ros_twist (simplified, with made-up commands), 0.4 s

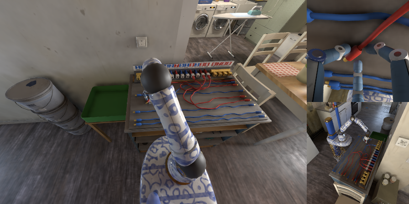R 500 140 33, -17 13 -98, -48 -88 -3, 31, tips 0 -24 147, 21 12 145, -20 12 147. Base. Head -4 53. Camera 14 145 652, 60 -4 -80, -7 -100 0

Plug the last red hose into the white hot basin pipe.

twist: {linear: {x: 0.002, y: 0.000, z: -0.007}, angular: {x: 0.00, y: 0.00, z: 0.00}}
gripper: {position: 0.021}
thumb: {thumb_x: 0.000, thumb_y: -0.002, thumb_z: 0.000}
index: {index_x: -0.004, index_y: -0.002, index_z: 0.002}
middle: {middle_x: 0.012, middle_y: -0.007, middle_z: 0.000}
cmd_vel: {linear: {x: 0.000, y: 0.000}, angular: {z: 0.000}}
head: {pan: 0.00, tilt: 0.00}
